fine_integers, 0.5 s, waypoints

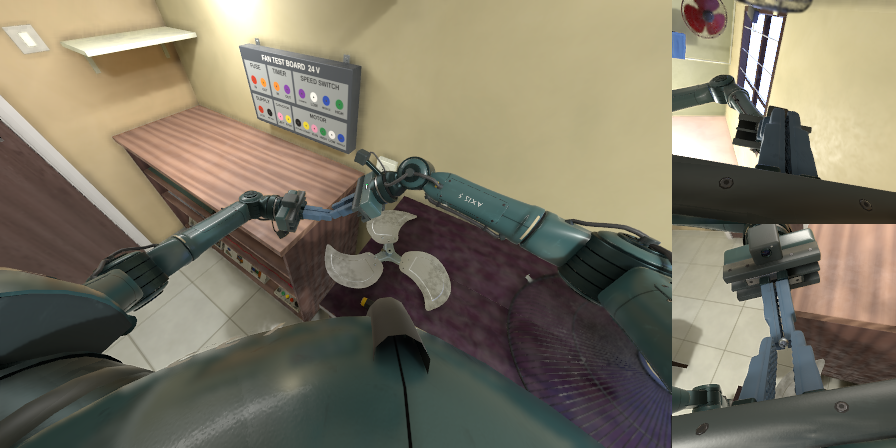R 500 94 991, 0 77 -64, 100 0 0, 15. L 499 117 970, 1 -100 1, 100 1 0, 2. Base. Head 11 49. Camera 106 16 1396, 65 13 -75, 20 -98 0
49979,9392,99068,-16937,-17005,-7948,1538,49905,11722,96981,11962,12078,-12088,188,0,0,0,2005,8496

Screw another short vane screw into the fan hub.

49964,9984,98591,-16937,-17004,-7949,1538,49905,11724,96984,11962,12078,-12088,0,-3,-13,-2,2012,8468
